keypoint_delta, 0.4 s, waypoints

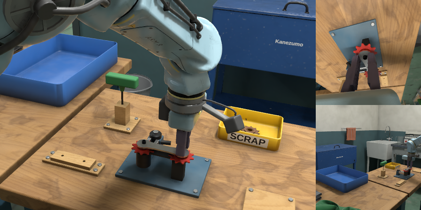R 58 386 541, 0 100 0, -35 0 -94, 16. Camera 1272, 2 48 88, 100 -4 0

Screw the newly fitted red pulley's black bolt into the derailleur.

R501500501491500487508500515
